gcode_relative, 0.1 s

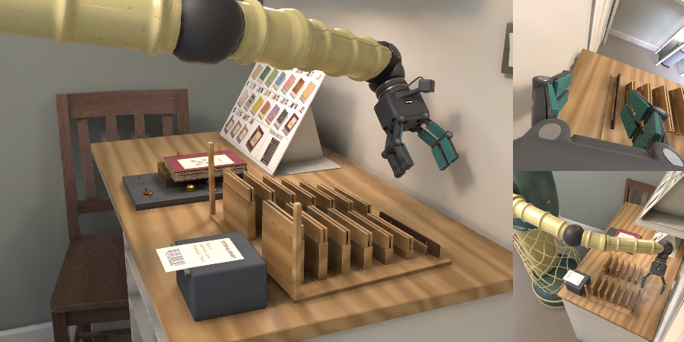R 995 -28 133, 17 -69 -71, -97 -24 0, 90. Base. Camera 505 -993 463, 17 93 -31, 98 -18 0

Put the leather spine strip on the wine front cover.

G91 G1 X-14.3 Y2.9 Z2.6 A0.0 B0.0 C0.0 S50.3
